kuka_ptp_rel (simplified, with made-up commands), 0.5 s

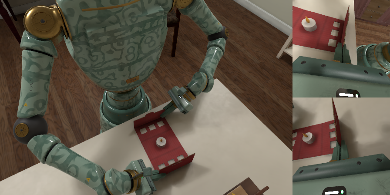R joints 57 33 -69 74 -83 58 -93, 530 -71 829, 4 81 -58, 100 -3 3, 1. L joints 18 46 -48 119 -116 58 -70, 312 60 824, -3 -82 -57, -100 3 1, 1. Torso joints 318. Base. Camera 721 -227 1594, -54 27 -80, 46 89 0

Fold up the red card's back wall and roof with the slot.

R: PTP_REL {A1 -3.58, A2 9.00, A3 0.52, A4 20.35, A5 -9.83, A6 -16.39, A7 9.49}
R: GRIP(0.3)
L: PTP_REL {A1 0.00, A2 0.02, A3 -0.01, A4 -0.02, A5 0.06, A6 -0.06, A7 -0.14}
L: GRIP(0.0)
